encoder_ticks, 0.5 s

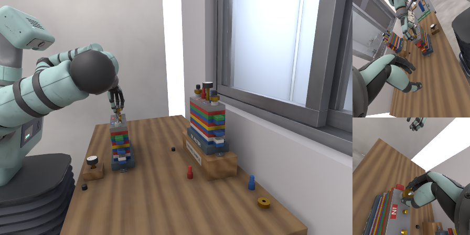R joints 118 47 -72 117 -112 69 -159, 420 70 981, 0 0 -100, 45 89 0, 21, tips 14 22 104, 20 55 105, 5 56 105. L joints 99 127 -64 122 -63 84 117, 371 340 1042, 0 0 -100, -50 87 0, 34, tips 13 -16 104, 20 -62 105, 5 -63 105. Torso joints 134. Base. Camera 450 -800 1180, 23 93 -28, 97 -25 -5
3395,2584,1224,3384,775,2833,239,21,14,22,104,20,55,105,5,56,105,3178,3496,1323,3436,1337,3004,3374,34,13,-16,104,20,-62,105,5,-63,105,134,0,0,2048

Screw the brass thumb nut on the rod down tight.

3540,2491,1133,3401,571,3111,754,6,14,41,99,19,46,103,4,46,101,3178,3495,1323,3436,1337,3003,3374,34,13,-16,104,20,-63,105,5,-63,105,134,0,0,2048
